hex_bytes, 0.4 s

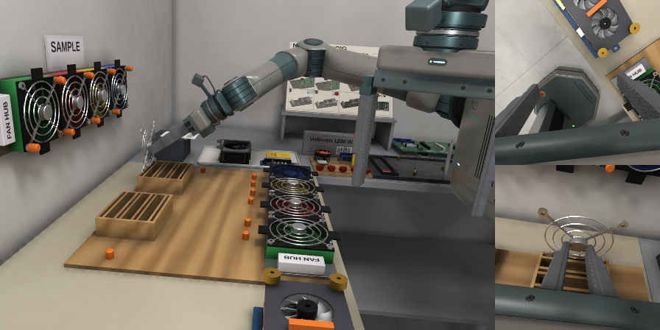R -222 277 984, -81 59 5, 6 0 100, 27. L 216 160 446, 0 100 0, -83 0 55, 128. Base. Camera 385, 2 30 95, 100 -6 0

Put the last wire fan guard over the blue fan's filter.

72A8CD5B461C56D9C2DE9800800800800800800000800800800
